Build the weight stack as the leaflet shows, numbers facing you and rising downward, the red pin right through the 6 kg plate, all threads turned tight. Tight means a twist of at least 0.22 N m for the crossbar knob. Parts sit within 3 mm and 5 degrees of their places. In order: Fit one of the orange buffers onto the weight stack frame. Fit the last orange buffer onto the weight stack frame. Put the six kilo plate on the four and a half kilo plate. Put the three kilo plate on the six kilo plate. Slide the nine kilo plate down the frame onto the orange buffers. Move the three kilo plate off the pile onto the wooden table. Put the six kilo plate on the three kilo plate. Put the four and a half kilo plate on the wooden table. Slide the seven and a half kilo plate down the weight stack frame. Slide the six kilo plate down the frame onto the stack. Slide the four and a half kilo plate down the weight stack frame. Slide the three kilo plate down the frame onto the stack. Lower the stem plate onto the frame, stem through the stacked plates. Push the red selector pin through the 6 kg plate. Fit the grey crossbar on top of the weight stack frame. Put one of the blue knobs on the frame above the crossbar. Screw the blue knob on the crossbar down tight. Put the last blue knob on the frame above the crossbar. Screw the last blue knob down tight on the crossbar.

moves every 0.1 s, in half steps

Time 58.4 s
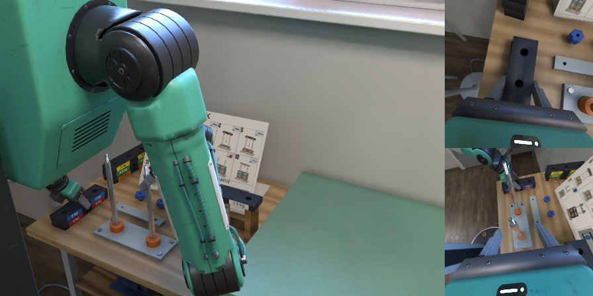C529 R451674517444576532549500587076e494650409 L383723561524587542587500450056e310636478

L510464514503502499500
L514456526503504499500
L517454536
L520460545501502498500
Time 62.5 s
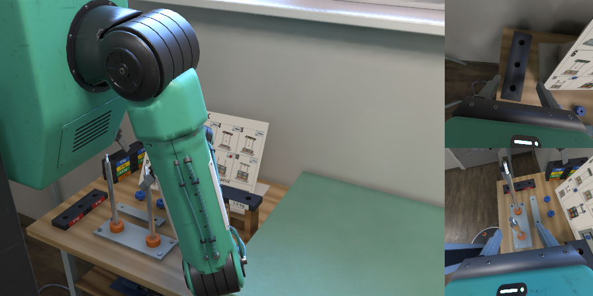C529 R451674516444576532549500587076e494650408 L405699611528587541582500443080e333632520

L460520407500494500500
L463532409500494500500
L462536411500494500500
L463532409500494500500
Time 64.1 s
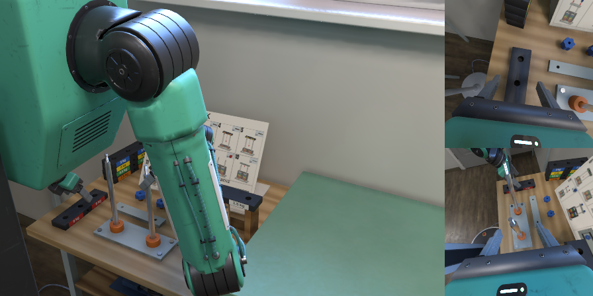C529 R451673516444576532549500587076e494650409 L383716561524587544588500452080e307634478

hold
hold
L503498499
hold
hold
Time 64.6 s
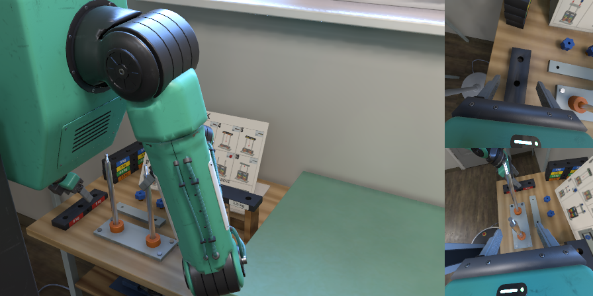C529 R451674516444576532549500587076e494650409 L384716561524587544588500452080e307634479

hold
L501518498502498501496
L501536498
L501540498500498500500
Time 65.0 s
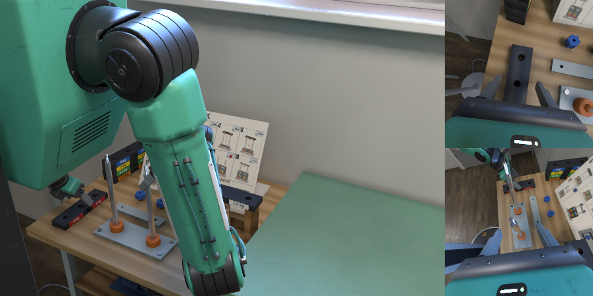C529 R451673516444576532549500587076e494650409 L384721561523587544588500453076e309635478

L499536497500498500500
L499532497
L499526497
L501516498
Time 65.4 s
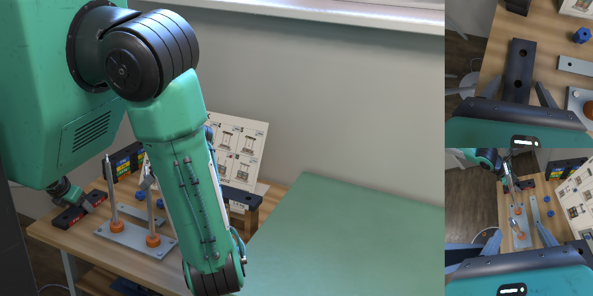C529 R451673516444576532549500587076e494650409 L384728561523587544588500453076e313638478

hold
hold
L499496497500500500460
L499498497500500500460
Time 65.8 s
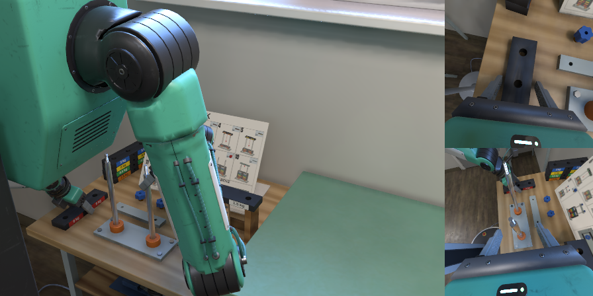C529 R451673516444576532549500587076e494650409 L384728561523587544588500453062e313638478

L498498499500500500460
L502498497500500500460
L502498497500500500490
L501498498500500500490
L501498498502500501490
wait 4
R497500491 L503486492502504501500
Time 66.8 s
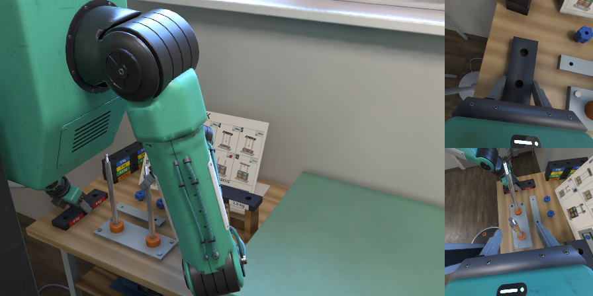C529 R451673516444576532549500587076e494650409 L383728561524587544588500453056e313638478

R493500485 L506470485502510501500
R495498487500498500500 L511450476502518501500
L516434472501524498500
L518418474501524498500
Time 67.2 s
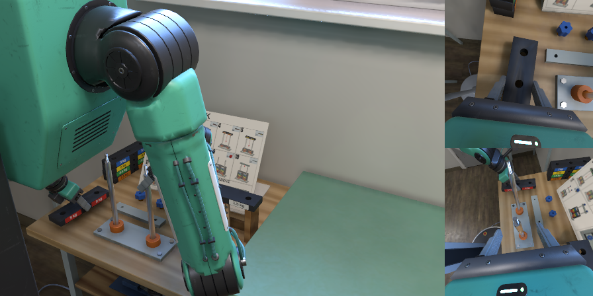C529 R450674515444577531549500587076e494650407 L386719556529587540581500441056e306633480

L520414478503520499500
L522418481504518498500
L522422481502518497500
L522420481501518498500e472466534
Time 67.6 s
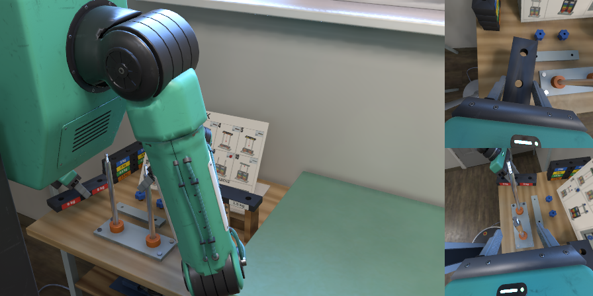C529 R450674515444577531549500587076e494650407 L390704552534587535572500430056e298626484

L522422481503518499500e475466533
L522422481504518498500e479466534
L521422483502518497500
L521422483501520498500
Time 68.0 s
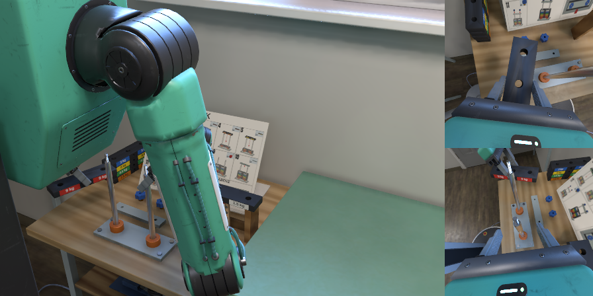C529 R450674515444577531549500587076e494650407 L394690548539587530561500421056e293619491

L523420484501522498500
L522420486501522498500
L521420490504524498500
L523420491504526498500
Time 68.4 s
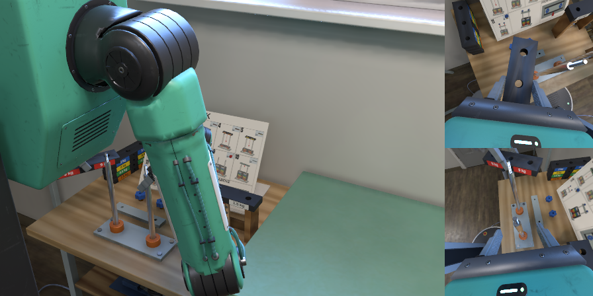C529 R450674515444577531549500587076e494650407 L398676546543587523546501411056e289611500

L522420493501528498500
L521420495501530498500
L521422498501532498500
L521422498501532498500
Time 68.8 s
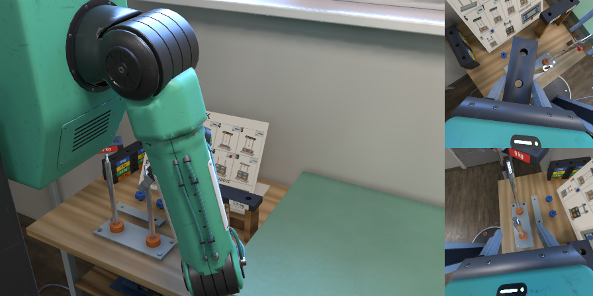C529 R450674515444577531549500587076e494650407 L403661545547587512524500403056e288602511

L523422499501534498500
L526424494502536497500
L532432488502536497500
L541444479501536498500
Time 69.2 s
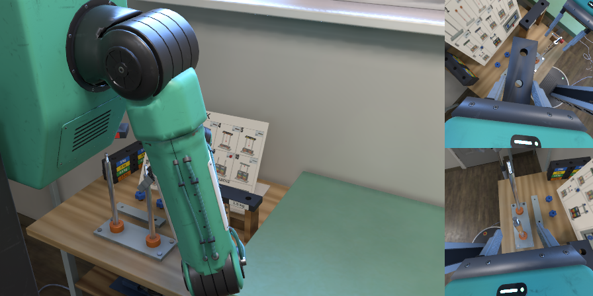C529 R450674515444577531549500587076e494650407 L408648544549587499497500400056e291598519

L549460471501536498500
L558480458501536498500
L565500448499532497500
L567512442499528497500
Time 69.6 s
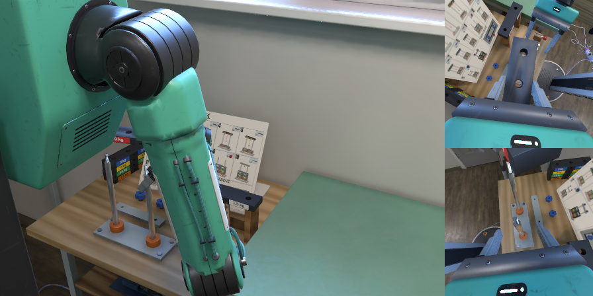C529 R450674515444577531549500587076e494650407 L420647536548587488474500403056e302607525

L564518442501526498500
L554520450500524500500
L545518458498522499500
L533514474499516497500
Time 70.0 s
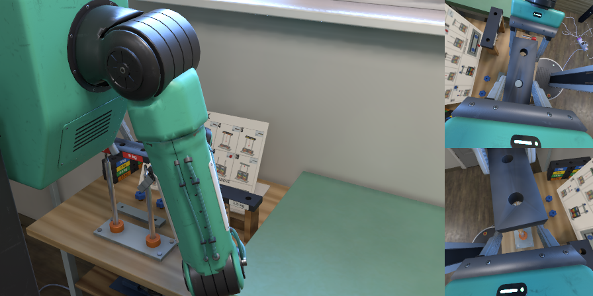C529 R450674515444577531549500587076e494650407 L433654525544587478455500411056e316618527

L517508485499512497500
L505500493
hold
L499490497
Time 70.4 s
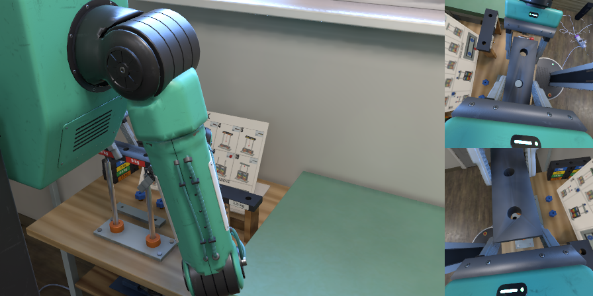C529 R450674515444577531549500587076e494650407 L434656524544587476452501412056e319619527

hold
L499490497
R498500499 L495496497500500500500
R493500500 L492502497499502502500
R490498500500502500500 L492508497
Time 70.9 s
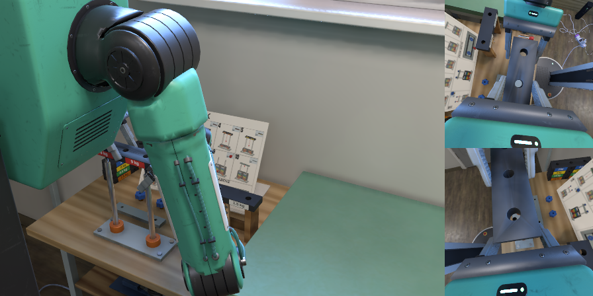C529 R449674515444576531549500587076e493650407 L434657524543587476451500413056e318619527

R490498500 L492512497500502500500
L495514497
L498514496
L499516497500500500500
